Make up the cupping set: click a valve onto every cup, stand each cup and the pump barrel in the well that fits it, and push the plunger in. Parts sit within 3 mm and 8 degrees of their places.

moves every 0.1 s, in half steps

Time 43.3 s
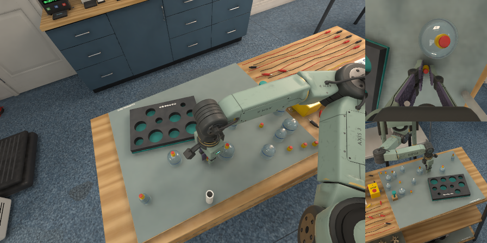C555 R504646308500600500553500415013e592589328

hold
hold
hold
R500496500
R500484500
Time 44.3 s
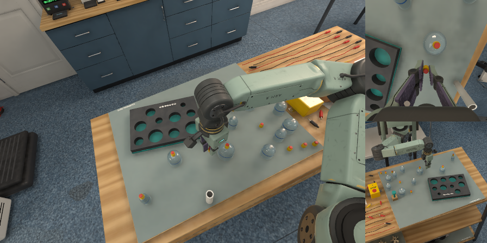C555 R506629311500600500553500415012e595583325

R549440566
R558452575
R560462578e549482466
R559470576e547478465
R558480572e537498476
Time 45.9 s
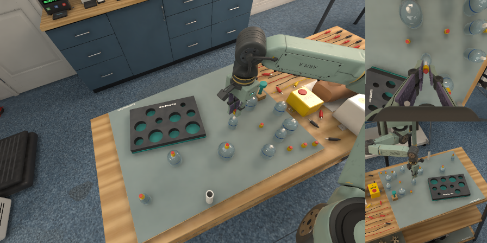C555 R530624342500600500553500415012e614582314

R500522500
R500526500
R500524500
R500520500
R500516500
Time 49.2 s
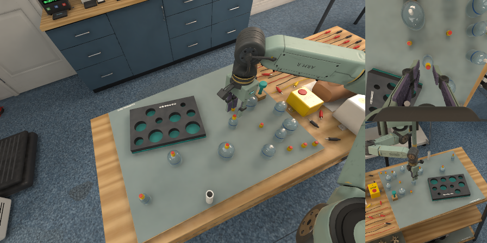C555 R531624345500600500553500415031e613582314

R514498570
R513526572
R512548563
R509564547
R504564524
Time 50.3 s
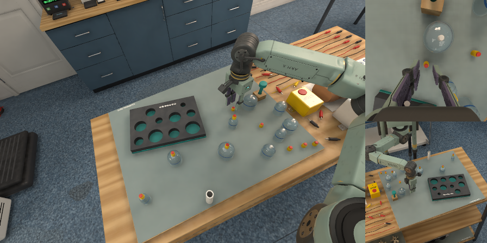C555 R534639363500600500553500415031e612591318

hold
R500512500
R500522500
R500526500
R500524500
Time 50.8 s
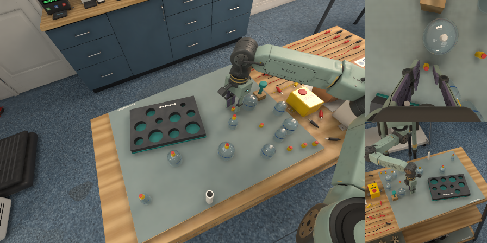C555 R534643363500600500553500415031e612593319

R499520498
R500514500
R500506500
hold
R500500500500500500469
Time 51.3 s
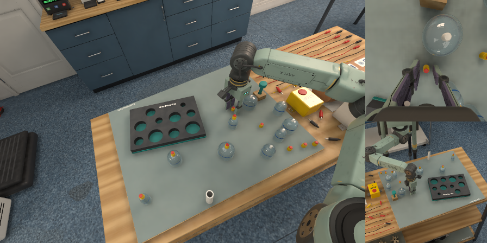C555 R534646363500600500553500415031e612595319

hold
hold
hold
hold
hold
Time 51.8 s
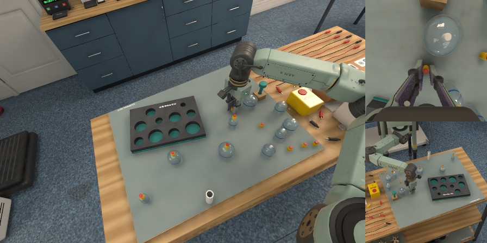C555 R534646363500600500553500415013e612595319

hold
hold
R500498500
R500484500
R503466501
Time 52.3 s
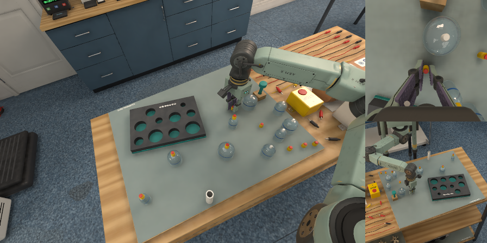C555 R534643363500600500553500415012e612594319

R511440502
R522418505
R537408509
R551414512
R557430515
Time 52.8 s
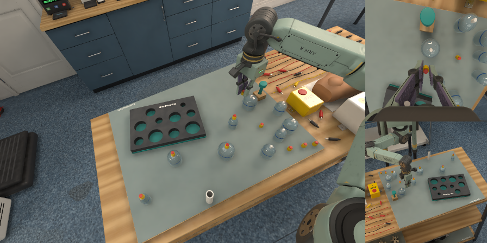C555 R544622365500600500553500415012e614585315

R554454513
R543488511
R529520508
R515532505e513510494
R504528502e507500493
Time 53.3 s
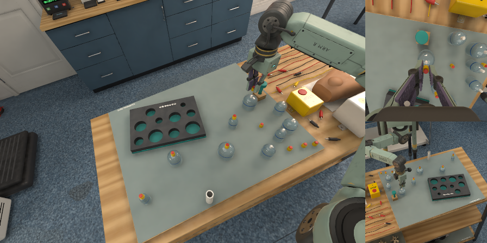C555 R552622367500600500553500415012e618585311

R500516500e504496495
Re502496496
hold
hold
hold
R502510499
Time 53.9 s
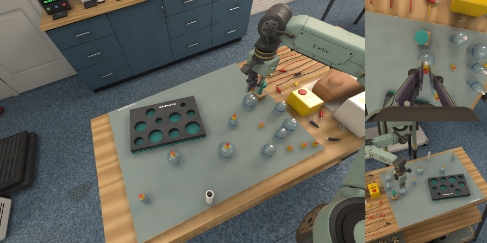C555 R552624367500600500553500415012e619584310

R502522499
R500526500
R500524500
R500520500
R500516500
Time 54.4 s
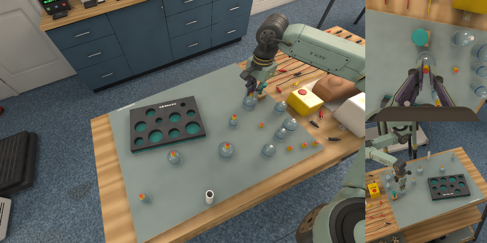C555 R552630367500600500553500415012e620587310

R500514500
R500512500
R500508500
hold
R500498500
R500492500
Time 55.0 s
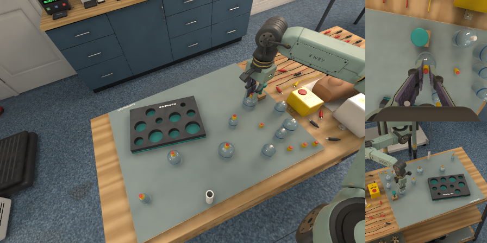C555 R552632367500600500553500415012e620588310

R500486500
R500484500
R500490500
hold
hold
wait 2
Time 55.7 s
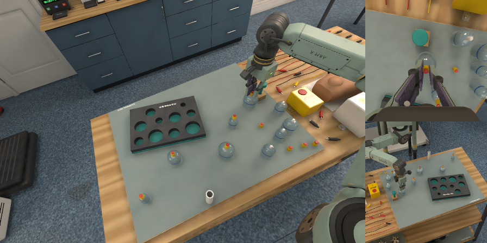C555 R552629367500600500553500415012e620586310

R500508500
R500514500
R500514500
R500508500500500500518
R500504500
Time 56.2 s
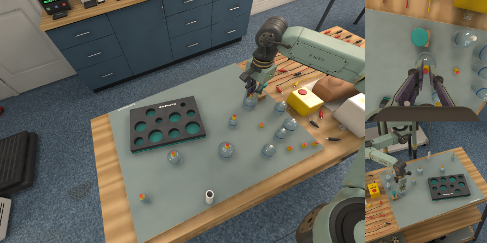C555 R552632367500600500553500415014e620587310

hold
hold
hold
hold
R500498500
R500486500
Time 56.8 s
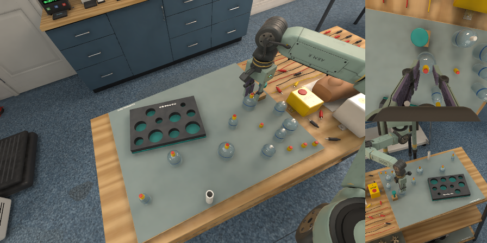C555 R552632367500600500553500415031e620587310

R501470497
R502456484
R508454469
R514474444
R518502424
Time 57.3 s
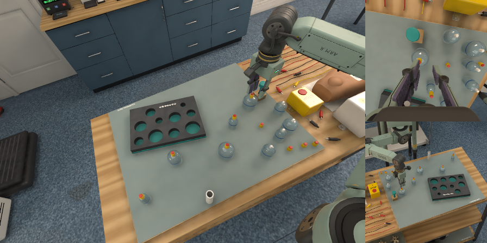C555 R554623360500600501553500415031e623583306

R520528416
R521546415498500501500
R515558431
R510560453
R505550475
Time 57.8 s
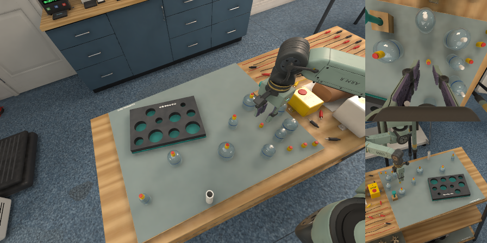C555 R558634341500600501554501416031e634589295

R502534492
hold
R500504500
R500500500
hold
hold
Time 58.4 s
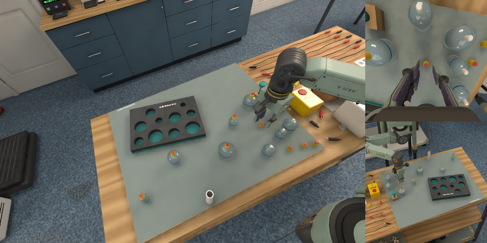C555 R558639340500600500553500416031e635591295

R500510500
R500520500
R500526500
R500526500
R500520500
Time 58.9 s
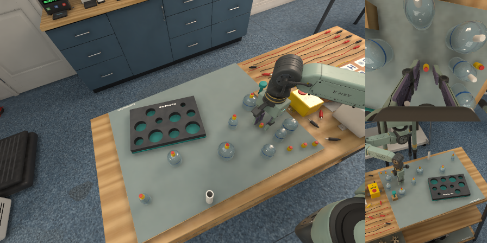C555 R558644340500600500553500416031e636594295

R500512500
R500506500
hold
hold
R500500500500500500469
hold
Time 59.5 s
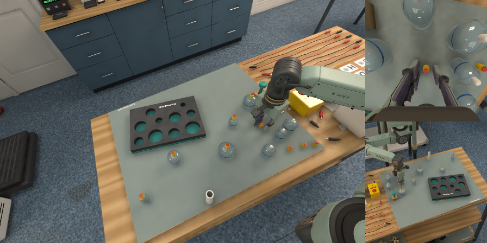C555 R558646340500600500553500416030e636595295

hold
hold
hold
hold
hold
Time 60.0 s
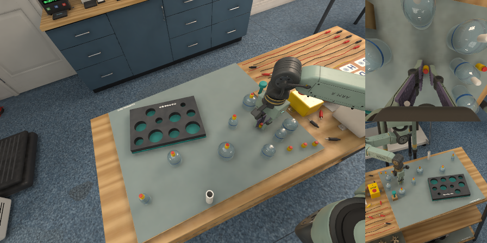C555 R558646340500600500553500416013e636595295

hold
R500496500
R500486500
R501472497
R499450484
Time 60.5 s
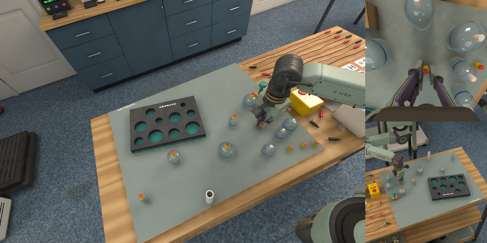C555 R558643340500600500553500416012e636593295

R497432469
R495426448
R494434435
R494440428
R493442423
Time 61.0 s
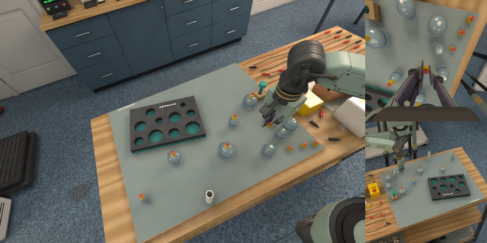C555 R557625326500600501554501416012e637584289

R494456428
R494472435
R495500451
R497522469
R499530487
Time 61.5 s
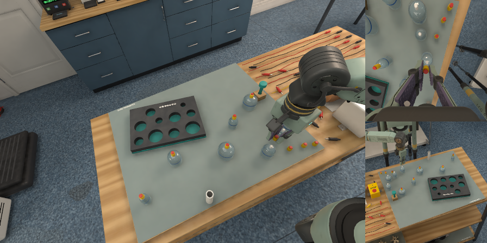C555 R555620311500600500554500416012e638581283

R500524496
R499514498
hold
hold
hold
hold
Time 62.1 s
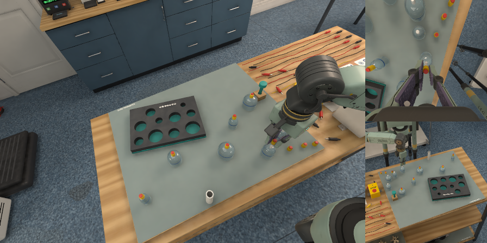C555 R555624311500600500554500416012e639583284

R500512500
R503522501
R503526501
R500522500
R499520498
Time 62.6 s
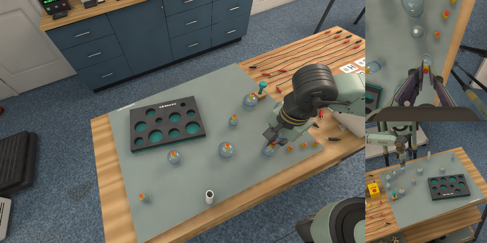C555 R555629311500600500553500415012e640585284

R500518500
R500516500
R500514500
hold
hold
R500500500
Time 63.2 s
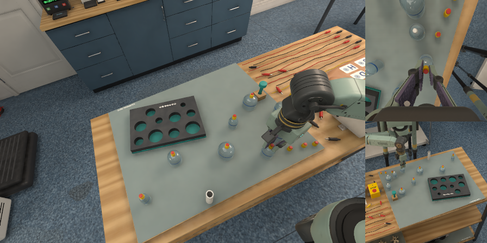C555 R555632311500600500553500415012e640587284

R500494500
R500486500e498488497
R500484500e498488497
R500490500e499494498
Re499496498
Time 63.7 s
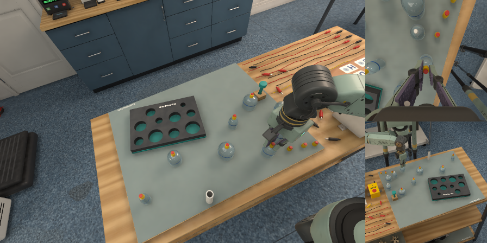C555 R555629311500600500554500416012e640585283

hold
hold
hold
R500508500
R500514500
R500512500
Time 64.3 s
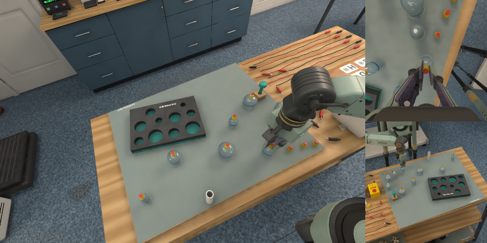C555 R555631311500600500554500416012e640586283

R500508500500500500518
hold
R500502500
hold
hold
